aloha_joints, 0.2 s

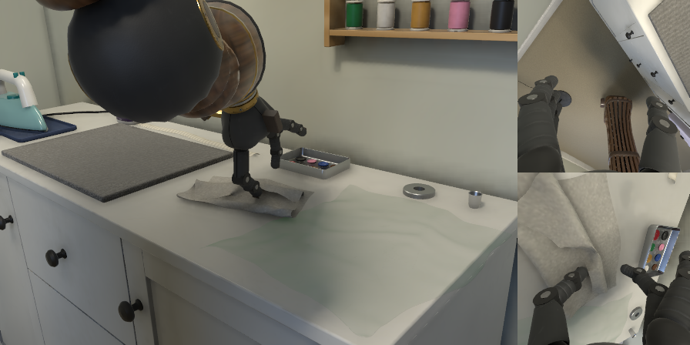R joints 8 21 80 7 -67 33, 572 -454 35, 35 -24 -91, 75 -51 42, 50, tips 0 -34 145, 23 102 129, 0 33 147, -23 102 129. L joints 49 0 57 0 -106 90, 699 237 230, 0 0 -100, 0 -100 0, 126, tips 0 76 145, 23 -74 147, 0 -74 147, -23 -74 147. Torso joints 897. Camera -187 -430 314, 94 -2 -34, -3 -100 -4
[0.859, 0.000, 0.990, -0.001, -1.849, 1.570, 1.00, 0.000, 0.076, 0.145, 0.023, -0.074, 0.147, 0.000, -0.074, 0.147, -0.023, -0.074, 0.147, 0.146, 0.368, 1.392, 0.128, -1.175, 0.580, 0.39, 0.000, -0.034, 0.145, 0.023, 0.102, 0.129, 0.000, 0.033, 0.147, -0.023, 0.102, 0.129, 0.897]

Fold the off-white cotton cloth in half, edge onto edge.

[0.860, 0.000, 0.989, -0.001, -1.849, 1.570, 1.00, 0.000, 0.076, 0.145, 0.023, -0.074, 0.147, 0.000, -0.074, 0.147, -0.023, -0.074, 0.147, 0.177, 0.370, 1.350, 0.134, -1.164, 0.566, 0.40, 0.000, -0.035, 0.146, 0.023, 0.102, 0.129, 0.000, 0.033, 0.147, -0.023, 0.103, 0.129, 0.897]
